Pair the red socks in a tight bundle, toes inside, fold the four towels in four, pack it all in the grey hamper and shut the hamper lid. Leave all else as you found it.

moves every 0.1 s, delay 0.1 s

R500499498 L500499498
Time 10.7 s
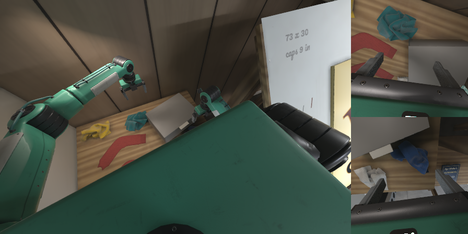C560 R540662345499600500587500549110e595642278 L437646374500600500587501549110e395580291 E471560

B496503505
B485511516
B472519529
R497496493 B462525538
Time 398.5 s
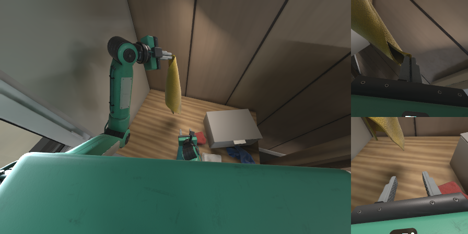C558 R517683342494547588600500506055e545646204 L493576381565544562492423564002e430629306 E503558

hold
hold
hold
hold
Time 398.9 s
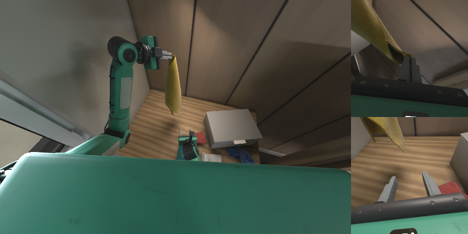C558 R517683342494547588600500506055e545646204 L493576381565544562492423564002e430629306 E503558

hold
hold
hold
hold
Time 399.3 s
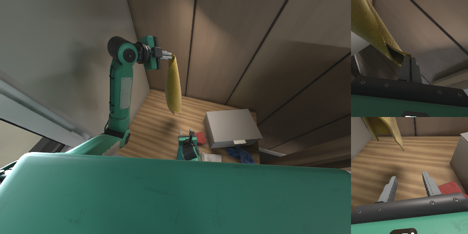C558 R517683342494547588600500506055e545646204 L493576381565544562492423564002e430629306 E503558

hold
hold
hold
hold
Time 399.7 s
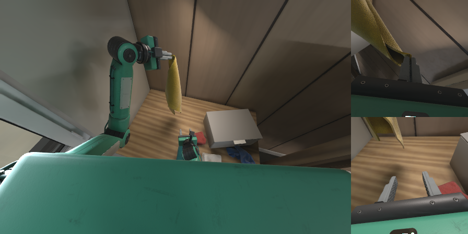C558 R517683342494547588600500506055e545646204 L493576381565544562492423564002e430629306 E503558

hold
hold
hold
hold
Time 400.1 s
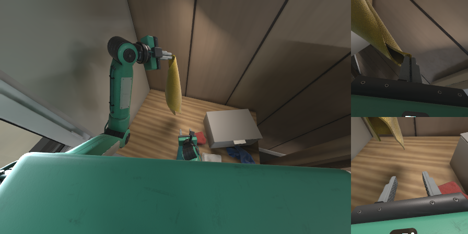C558 R517683342494547588600500506055e545646204 L493576381565544562492423564002e430629306 E503558

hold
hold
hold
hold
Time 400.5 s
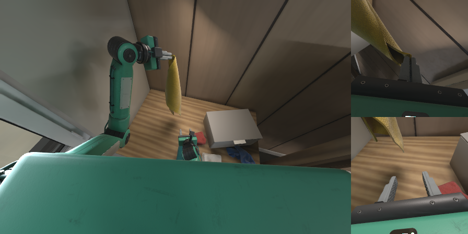C558 R517683342494547588600500506055e545646204 L493576381565544562492423564002e430629306 E503558

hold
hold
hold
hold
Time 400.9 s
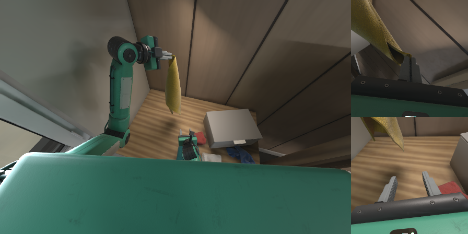C558 R517683342494547588600500506055e545646204 L493576381565544562492423564002e430629306 E503558

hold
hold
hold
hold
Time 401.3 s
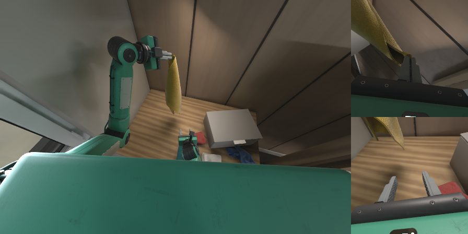C558 R517683342494547588600500506055e545646204 L493576381565544562492423564002e430629306 E503558

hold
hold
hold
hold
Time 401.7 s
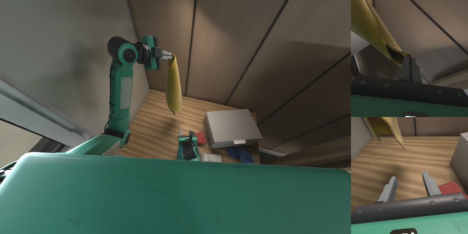C558 R517683342494547588600500506055e545646204 L493576381565544562492423564002e430629306 E503558

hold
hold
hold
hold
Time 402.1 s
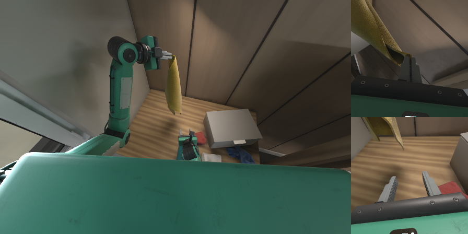C558 R517683342494547588600500506055e545646204 L493576381565544562492423564002e430629306 E503558

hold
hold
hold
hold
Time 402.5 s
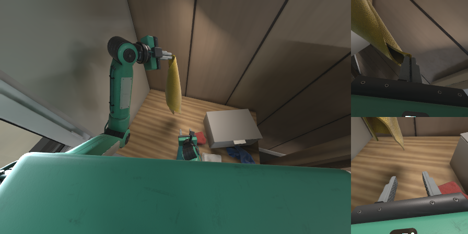C558 R517683342494547588600500506055e545646204 L493576381565544562492423564002e430629306 E503558

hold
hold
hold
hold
